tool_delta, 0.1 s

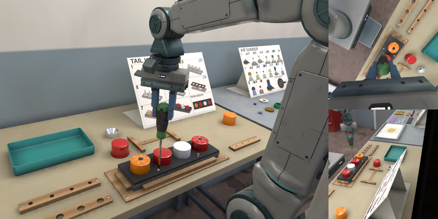R 13 271 605, 1 100 1, -95 0 32, 31. Base. Camera 1351, 2 40 92, 100 -6 0

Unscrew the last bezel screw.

R501499500501500558469 B500500500
